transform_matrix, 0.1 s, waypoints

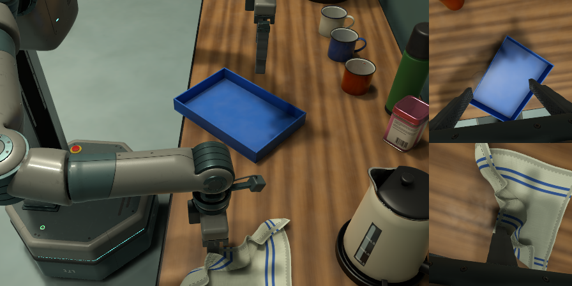R 584 -585 815, 0 0 -100, 18 -98 0, 0. L 666 -113 995, 0 0 -100, 0 -100 0, 128. Camera 633 -1077 1624, -6 71 -70, 100 8 0
right matrix: 0.984 0.179 0.002 0.584 0.179 -0.984 -0.004 -0.585 0.002 0.004 -1.000 0.815; gripper: 0.000
left matrix: 1.000 0.002 -0.003 0.666 0.002 -1.000 0.002 -0.113 -0.003 -0.002 -1.000 0.995; gripper: 0.128

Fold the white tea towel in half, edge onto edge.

right matrix: 0.984 0.179 -0.001 0.541 0.179 -0.984 0.001 -0.548 -0.001 -0.001 -1.000 0.815
left matrix: 1.000 0.002 -0.002 0.666 0.002 -1.000 0.000 -0.113 -0.002 0.000 -1.000 0.995
